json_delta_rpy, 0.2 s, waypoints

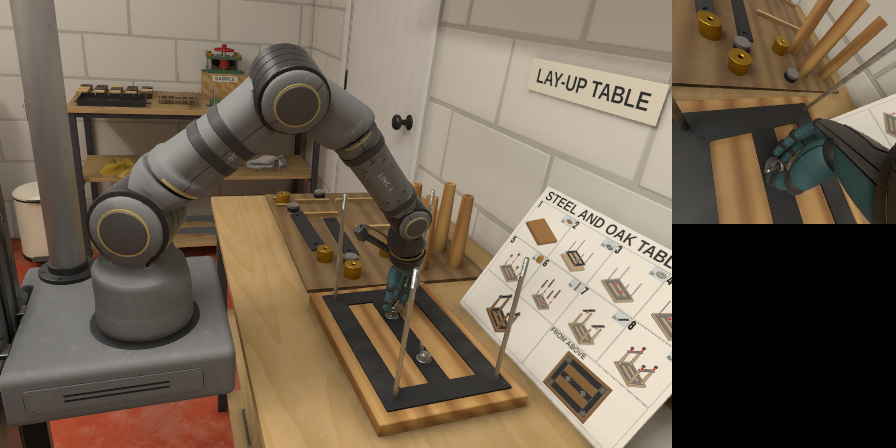R 492 68 51, -28 -9 -96, 79 54 -28, 18, tips 12 24 104, 20 54 105, 5 54 105. Base. Camera 90 -668 571, 32 86 -40, 95 -31 9

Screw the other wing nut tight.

{"arm": {"position": {"x": 2.6, "y": 0.0, "z": 0.6}, "rotation": {"roll": 0.3, "pitch": -0.4, "yaw": -38.5}, "grip": 0.21, "thumb": {"thumb_x": 1.4, "thumb_y": 1.0, "thumb_z": -0.2}, "index": {"index_x": 0.1, "index_y": -0.5, "index_z": 0.1}, "middle": {"middle_x": -0.2, "middle_y": -0.7, "middle_z": -0.1}}, "base": {"forward": 0.0, "left": -0.1, "turn_left": 0.0}}
